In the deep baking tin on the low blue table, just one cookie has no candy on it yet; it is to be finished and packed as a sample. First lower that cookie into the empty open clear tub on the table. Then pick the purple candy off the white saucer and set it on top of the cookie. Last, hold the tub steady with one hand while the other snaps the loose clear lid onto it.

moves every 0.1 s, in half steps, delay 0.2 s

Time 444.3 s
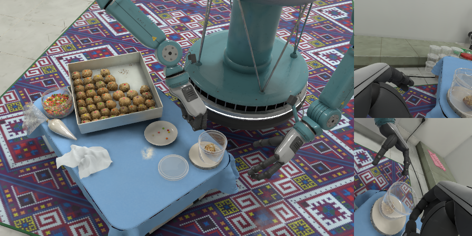C546 R517689423498600498562500421000t518537606i519553608m506543570e452593464 L561705408427565519525500597095t515508624i521398625m504398626e625613446

R519500489500480500500
R516504491500480500500
R511508495500482500500
R506512495500484500500
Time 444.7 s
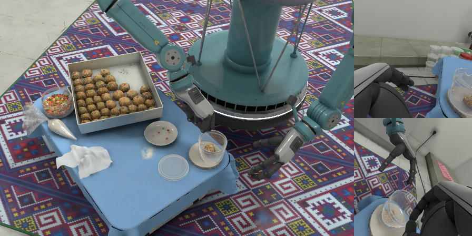C546 R521689420498600497573499432000t518537606i519553608m506543570e455591457 L560705408427565519525500597095t515508624i521398625m504398626e625613446

R505514496502488499500
R503516498502490499500
R502514499500494500500
R498512501500496500500
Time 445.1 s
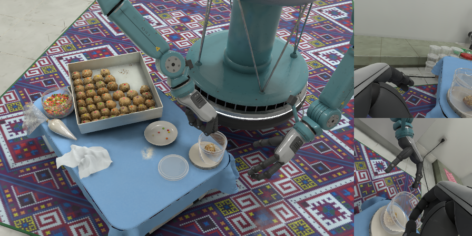C546 R522692420499600498580499439000t518537606i519553608m506543570e458591454 L560705408427565519525500597095t515508624i521398625m504398626e625613446

R500510500
R500508500500498500500
hold
hold
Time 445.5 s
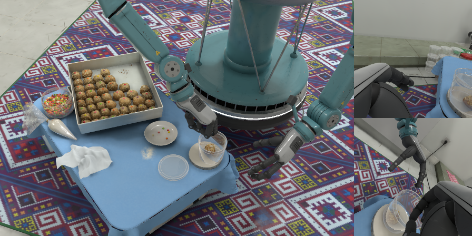C546 R522694420499600498581499441000t518537606i519553608m506543570e459592454 L560705408427565519525500597095t515508624i521398625m504398626e625613446

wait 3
R498504501
R498506501
R500506500
hold
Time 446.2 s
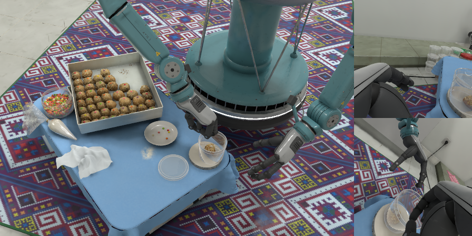C546 R522695420499600498581500441000t518537606i519553608m506543570e459592455 L561705408427565519525500597095t515508624i521398625m504398626e625613446

R500500500
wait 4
R499502498
hold
hold
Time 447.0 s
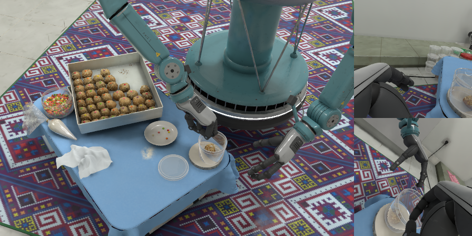C546 R522695420499600498581499441000t518537606i519553608m506543570e459593455 L560705408427565519525500597095t515508624i521398625m504398626e625613446

hold
hold
hold
hold
R500502500
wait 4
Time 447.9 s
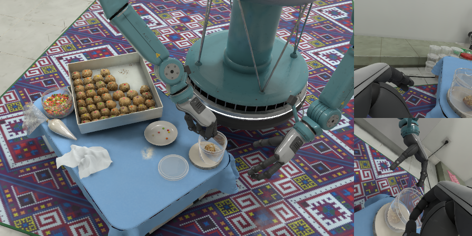C546 R522695420499600498581499441000t518537606i519553608m506543570e460593455 L560705408427565519525500597095t515508624i521398625m504398626e625613446

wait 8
R500502500
hold
hold
hold
hold
hold
hold
hold
Rt499500500i500499500
Rt500499500i500501500
Rt500498500i500502500
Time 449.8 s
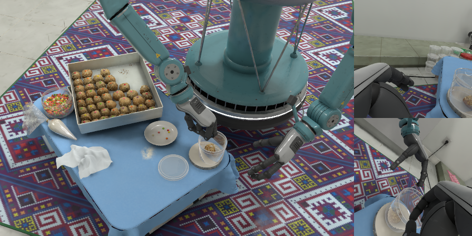C546 R522696420499600498581499441000t518537606i519553608m506543570e460593455 L560705408427565519525500597095t515508624i521398625m504398626e625613446

hold
Rt501500500i499503500m500500502
Rt500501500
Rm500500502
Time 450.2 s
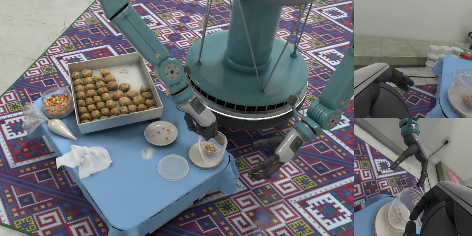C546 R522696420499600498581499441000t518536606i519555608m506543570e460593455 L560705408427565519525500597095t515508624i521398625m504398626e625613446

Ri500501500m500500502
Rm500500502
Rm500500502
hold
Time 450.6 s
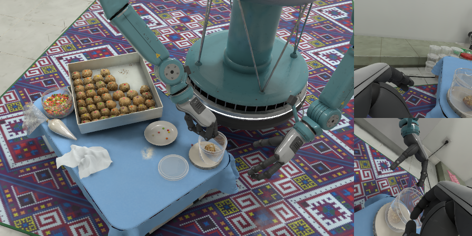C546 R522696420499600498581499441000t518537606i519557608m507543573e460593455 L560705408427565519525500597095t515508624i521398625m504398626e625613446

hold
hold
hold
L500500503
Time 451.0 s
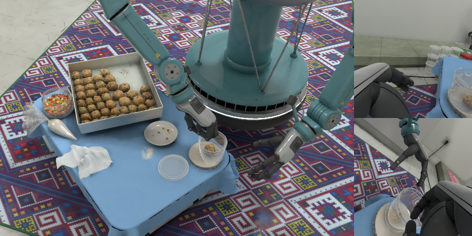C546 R522696420499600498581499441000t518537606i519557608m507543574e460593455 L560705408427565519525500597095t515508624i521398625m504398626e625613446

L499500506
L497500510
L493500515
L493500520
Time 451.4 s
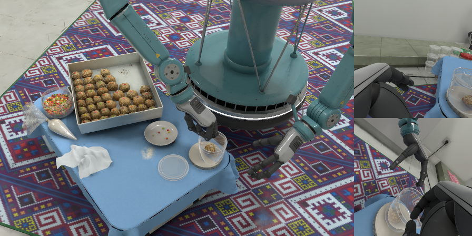C546 R522696420499600498581499441000t518537606i519557608m507543574e460593455 L560705409427565519525500597095t515508624i521398625m504398626e625613446

L492500523
L490500527
L488500528
L487500529
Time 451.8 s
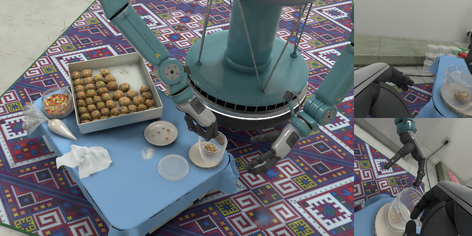C546 R522696420499600498581499441000t518537606i519557608m507543574e460593455 L558705414427565519525500597095t515508624i521398625m504398626e626613450

L488500531
L489500533
L489500533
L488500531
